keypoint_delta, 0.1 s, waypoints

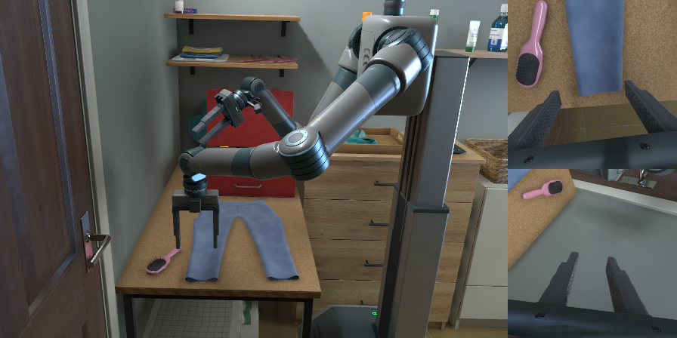R -168 398 1413, -67 55 -51, -34 -83 -45, 43. L -153 659 1164, 0 100 1, 100 -1 6, 98. Base. Camera 1548, 1 34 94, 100 -2 0

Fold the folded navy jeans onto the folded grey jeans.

R498537523513516513500522514 L500507500494501500506501500 B500500500
